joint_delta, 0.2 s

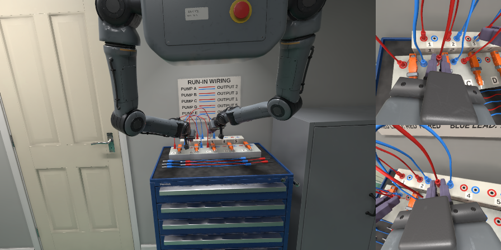R joints 19 11 -39 70 -1 -26 25, 636 -60 135, 76 29 -57, 36 -93 0, 12. L joints 8 10 -37 76 13 -26 18, 576 76 106, 80 -18 -57, -22 -97 0, 13. Torso joints 781. Base. Camera -547 59 463, 97 2 -23, 1 -100 -5

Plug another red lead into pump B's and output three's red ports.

R533476501443495514497488 L512491500472497510501487 B500500500
